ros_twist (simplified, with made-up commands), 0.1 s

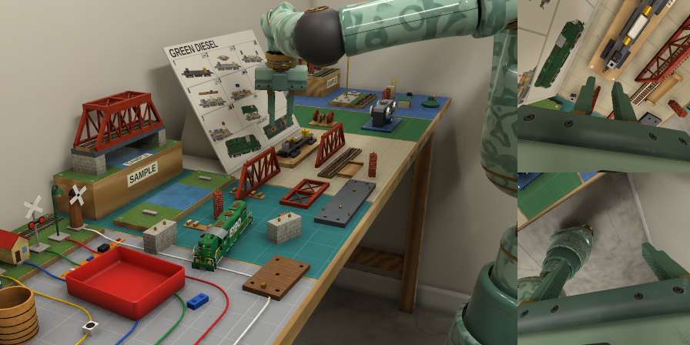R 296 -415 292, 0 0 -100, 0 -100 0, 110. L 531 230 103, 2 -2 -100, -83 -55 0, 27. Base. Camera -207 1180 421, 61 -72 -34, -76 -65 0

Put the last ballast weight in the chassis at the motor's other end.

right_twist: {linear: {x: 0.000, y: 0.000, z: 0.000}, angular: {x: 0.00, y: 0.00, z: 0.00}}
right_gripper: {position: 0.110}
left_twist: {linear: {x: 0.002, y: 0.082, z: 0.037}, angular: {x: 0.00, y: -0.03, z: 1.46}}
left_gripper: {position: 0.027}
cmd_vel: {linear: {x: 0.000, y: 0.000}, angular: {z: 0.00}}
